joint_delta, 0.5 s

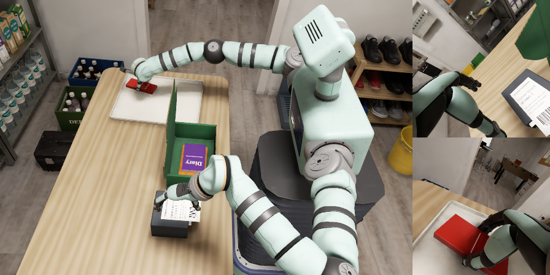R joints 93 39 -108 35 106 -91 163, 696 -402 20, 30 -9 -95, -29 -96 0, 50, tips 13 7 105, 18 69 105, 3 70 106. L joints 59 97 -31 129 101 -85 80, 471 304 203, 0 0 -100, -100 0 0, 81, tips 13 10 103, 18 -89 104, 3 -90 105. Torso joints 181. Base. Camera 444 709 919, -4 -67 -74, -100 -3 8

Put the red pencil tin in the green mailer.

R522524505538506475515484t501523497i499484498m500490498 B500500500
